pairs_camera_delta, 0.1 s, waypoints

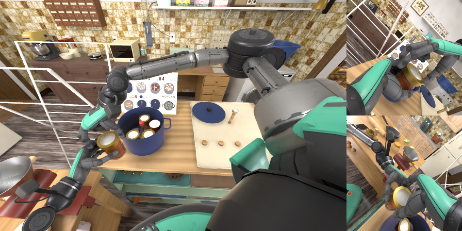R -227 81 393, 3 75 66, -95 22 -21, 85, tips 15 -3 124, 24 97 125, 6 97 126, -10 40 66, -22 40 60. L -225 112 425, 77 -33 55, 63 54 -56, 56, tips 14 -12 124, 21 -82 126, 4 -84 126, -12 -85 122, -28 -80 109. Base. Head -32 42. Camera 597, 1 -73 -68

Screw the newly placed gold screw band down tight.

R: position x=+1 y=+1 z=+1 rotation rx=-0.2 ry=-10.9 rz=-10.6 thumb thumb_x=+0 thumb_y=-1 thumb_z=+0 index index_x=+0 index_y=+0 index_z=+0 middle middle_x=+0 middle_y=+1 middle_z=+0 ring ring_x=+0 ring_y=+0 ring_z=+0 little little_x=+0 little_y=+0 little_z=+0 | L: position x=+0 y=+1 z=-1 rotation rx=+0.1 ry=-0.1 rz=+0.2 grip=-14 thumb thumb_x=+4 thumb_y=-45 thumb_z=-14 index index_x=-1 index_y=+24 index_z=-4 middle middle_x=+1 middle_y=+15 middle_z=-3 ring ring_x=+1 ring_y=+7 ring_z=+0 little little_x=+0 little_y=-1 little_z=+0 | base forward=+0 left=-1 turn_left=+0.0 | head pan=+0.3 tilt=-0.5
